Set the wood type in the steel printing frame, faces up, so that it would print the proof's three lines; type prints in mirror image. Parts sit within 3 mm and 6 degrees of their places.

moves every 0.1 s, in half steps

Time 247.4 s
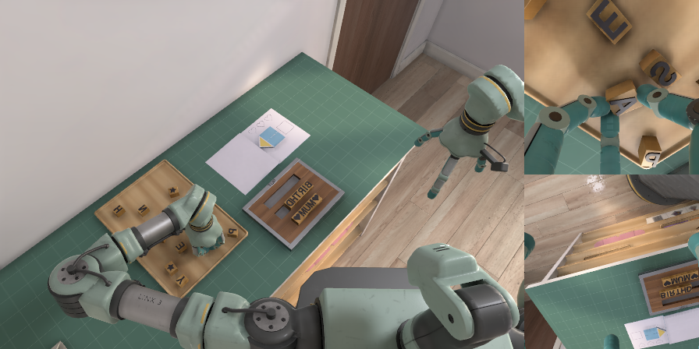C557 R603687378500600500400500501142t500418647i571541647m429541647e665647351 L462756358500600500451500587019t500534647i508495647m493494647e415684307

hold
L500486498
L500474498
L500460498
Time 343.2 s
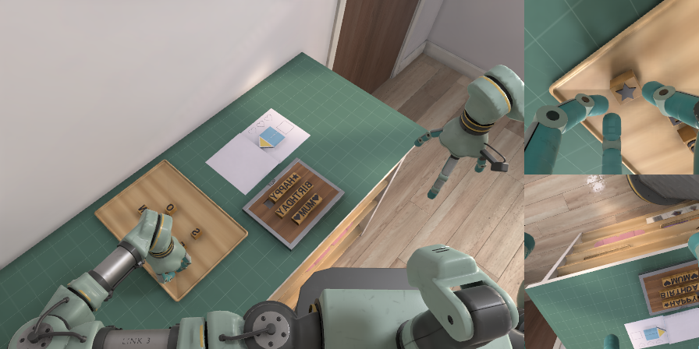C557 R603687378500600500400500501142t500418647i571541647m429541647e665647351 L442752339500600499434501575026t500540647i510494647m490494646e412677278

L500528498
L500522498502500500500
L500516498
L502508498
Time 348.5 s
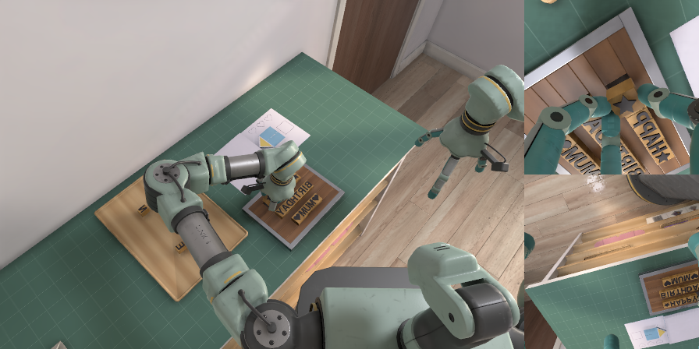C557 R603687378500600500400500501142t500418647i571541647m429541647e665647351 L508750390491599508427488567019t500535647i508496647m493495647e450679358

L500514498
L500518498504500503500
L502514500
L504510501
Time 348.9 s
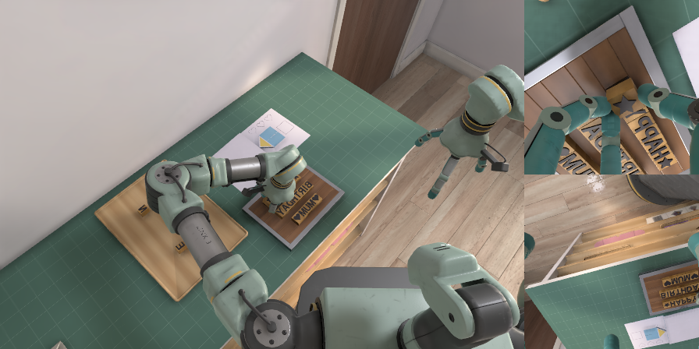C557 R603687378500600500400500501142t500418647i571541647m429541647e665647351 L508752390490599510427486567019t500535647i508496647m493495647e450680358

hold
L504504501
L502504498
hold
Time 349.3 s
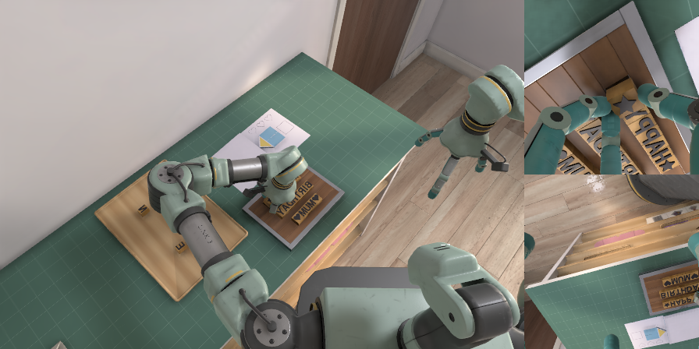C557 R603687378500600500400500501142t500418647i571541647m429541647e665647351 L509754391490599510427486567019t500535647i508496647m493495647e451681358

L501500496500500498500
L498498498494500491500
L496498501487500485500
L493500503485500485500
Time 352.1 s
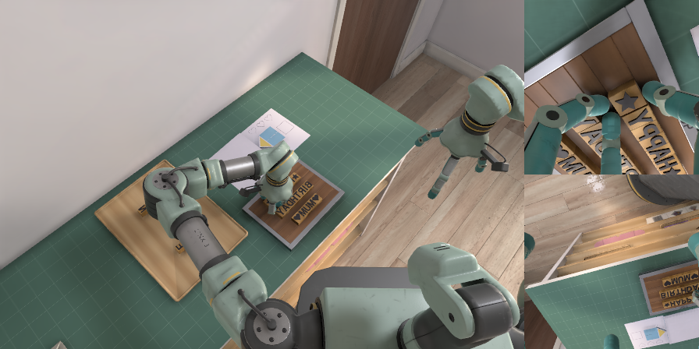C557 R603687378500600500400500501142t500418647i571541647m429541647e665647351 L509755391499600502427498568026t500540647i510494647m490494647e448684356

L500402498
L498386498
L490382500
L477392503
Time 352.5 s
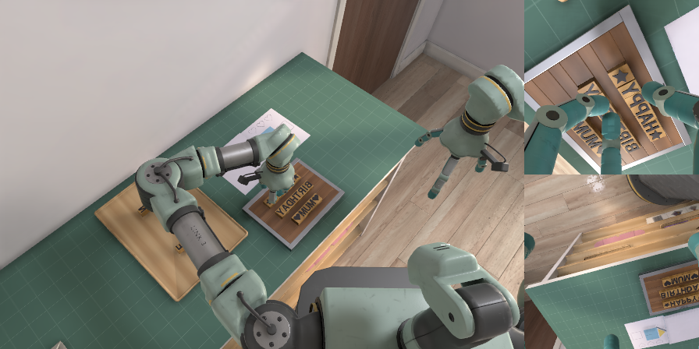C557 R603687378500600500400500501142t500418647i571541647m429541647e665647351 L508738391499600502427498568026t500539647i510494647m490494647e447673356

L452422513
L428454520
L402480529
L387492534
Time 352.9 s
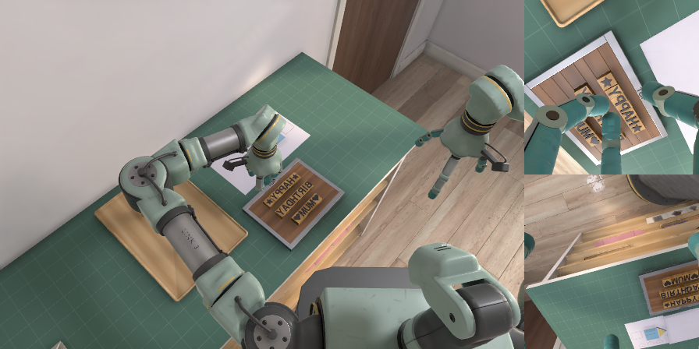C557 R603687378500600500400500501142t500418647i571541647m429541647e665647351 L498727394499600502426498568025t500539647i510494647m490494647e441667351

L389496532
L400498528
L424496521
L444498515
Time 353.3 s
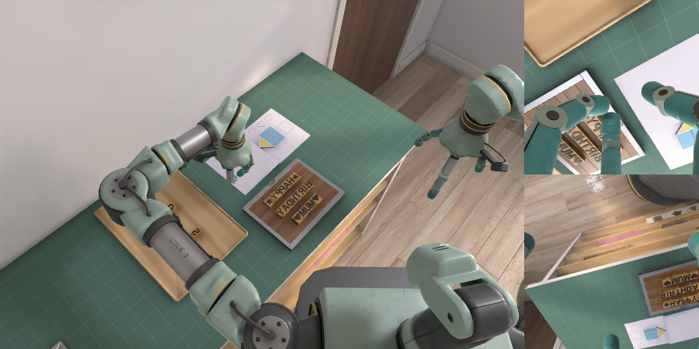C557 R603687378500600500400500501142t500418647i571541647m429541647e665647351 L480727399499600502427498568025t500539647i510494647m490494647e435667344

L468498508
L483498505
hold
hold
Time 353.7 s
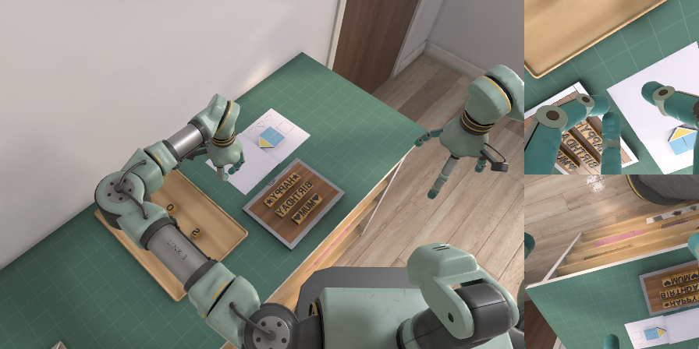C557 R603687378500600500400500501142t500418647i571541647m429541647e665647351 L475727401499600502427498568025t500539647i510494647m490494647e434667343

hold
hold
hold
hold
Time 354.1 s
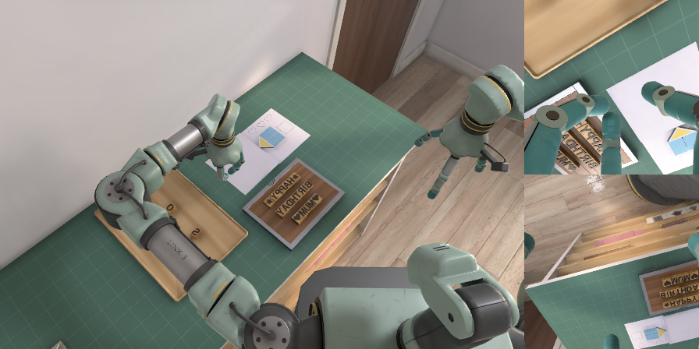C557 R603687378500600500400500501142t500418647i571541647m429541647e665647351 L475727401499600502426498568025t500539647i510494647m490494647e434667343

L502496498
hold
hold
hold
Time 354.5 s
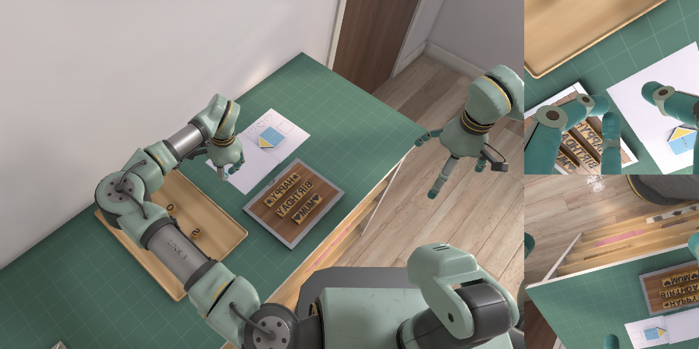C557 R603687378500600500400500501142t500418647i571541647m429541647e665647351 L475727401499600502427498568025t500539647i510494647m490494647e434666343

done
